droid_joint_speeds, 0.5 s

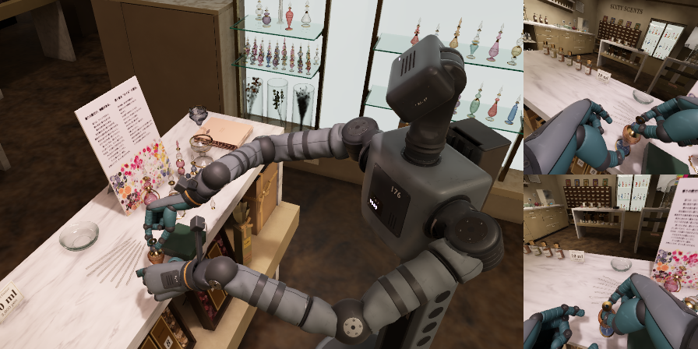R joints 63 41 -53 97 -150 82 -76, 604 -192 1002, 44 37 -82, 64 -76 0, 1, tips 15 35 124, 16 57 125, 6 45 64, -10 43 57, -22 42 52. L joints 61 2 -49 62 48 -46 58, 608 -138 976, 0 -77 -64, -100 0 0, 33, tips 15 -13 124, 16 -80 125, 6 -44 74, -10 -40 66, -22 -39 60. Torso joints 719. Camera 626 526 1727, -30 -73 -61, -93 38 0

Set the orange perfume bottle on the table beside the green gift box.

[0.00, 0.00, 0.00, 0.00, 0.00, 0.00, 0.00, 0.96, -0.002, -0.022, 0.005, -0.002, 0.020, 0.005, 0.000, 0.000, 0.000, 0.000, 0.000, 0.000, 0.000, 0.000, 0.000, 0.00, 0.00, 0.00, 0.00, 0.00, 0.00, 0.00, 0.66, 0.000, 0.000, 0.000, 0.000, 0.000, 0.000, 0.000, 0.000, 0.000, 0.000, 0.000, 0.000, 0.000, 0.000, 0.000, 0.000]
